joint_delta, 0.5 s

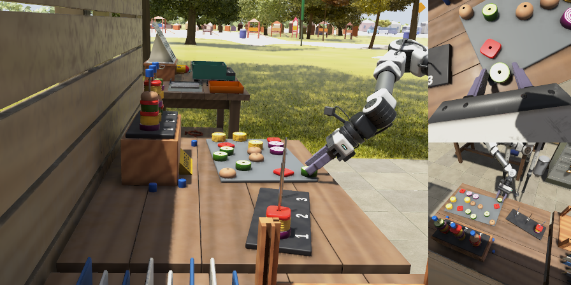R joints 83 103 -106 132 -140 67 97, 705 -207 35, 61 -36 -71, -51 -86 0, 53. Torso joints 570. Base. Camera 1359 780 403, -34 -90 -26, -94 34 3

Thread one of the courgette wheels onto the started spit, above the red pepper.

R498493492498489501502484 B500500500
